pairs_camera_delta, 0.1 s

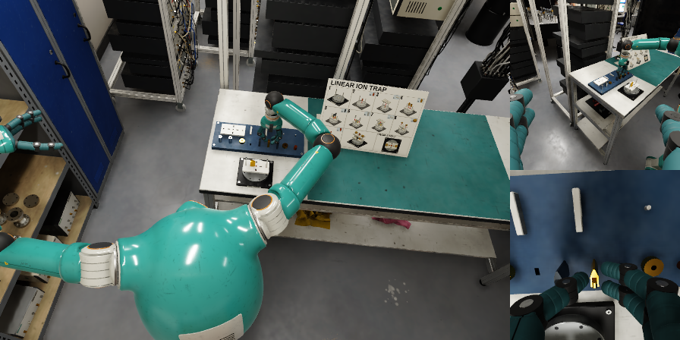R 63 -134 1550, -5 56 83, 100 10 -1, 13, tips 0 -15 146, 12 14 146, -12 14 147. L -605 -114 1028, 69 -30 65, 66 63 -41, 126, tips 0 75 145, 12 -74 147, -12 -74 147. Base. Camera 1272, 5 -56 -83

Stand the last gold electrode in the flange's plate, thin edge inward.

R: position x=+0 y=+2 z=+3 grip=+1 thumb thumb_x=+0 thumb_y=+0 thumb_z=+0 index index_x=+0 index_y=+0 index_z=+0 middle middle_x=+0 middle_y=-1 middle_z=+0 | L: position x=+0 y=+0 z=+0 | base forward=+0 left=+0 turn_left=+0.0
